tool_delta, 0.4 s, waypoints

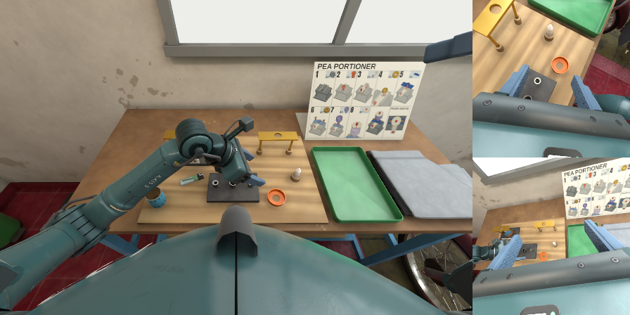R 300 91 247, -17 58 80, 98 6 17, 110. L 49 403 297, 62 75 21, 28 4 -96, 75. Base. Head 0 50. Camera 564, 0 77 64, 100 0 0

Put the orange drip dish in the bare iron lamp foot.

R500500500 L488539622493487503500 B500500500 E500499
